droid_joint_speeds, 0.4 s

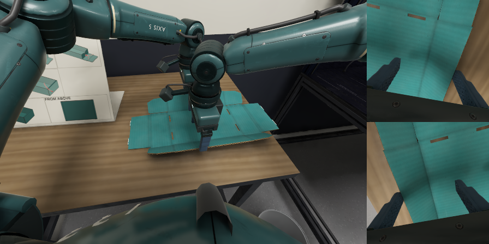R joints 114 13 -109 104 108 -72 -23, 388 7 852, 4 2 -100, 95 30 5, 92. L joints 113 9 -124 67 -54 75 -26, 542 56 854, -4 -2 -100, 95 30 -4, 93. Torso joints 248. Base. Head 8 46. Camera 108 12 1177, 69 10 -71, 14 -99 0

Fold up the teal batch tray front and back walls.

[-0.03, 0.03, -0.10, 0.24, -0.08, 0.14, 0.18, 0.18, -0.17, -0.07, -0.04, -0.26, -0.08, -0.03, -0.15, 0.18, 0.000, 0.000, 0.000, 0.000, 0.00, 0.00]
